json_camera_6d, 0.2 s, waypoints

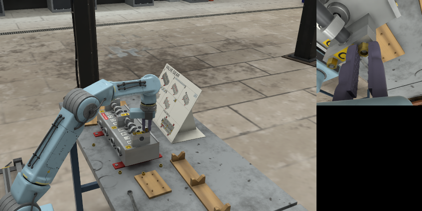R -43 94 1499, -2 90 43, 100 -1 8, 12. Base. Camera 922, 1 -90 -43
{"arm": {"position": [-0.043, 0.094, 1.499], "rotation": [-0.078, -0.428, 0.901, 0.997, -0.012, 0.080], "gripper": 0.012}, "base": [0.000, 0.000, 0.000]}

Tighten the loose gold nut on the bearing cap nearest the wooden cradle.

{"arm": {"position": [-0.042, 0.096, 1.496], "rotation": [0.383, -0.388, 0.838, 0.923, 0.180, -0.339], "gripper": 0.000}, "base": [0.000, 0.000, 0.000]}
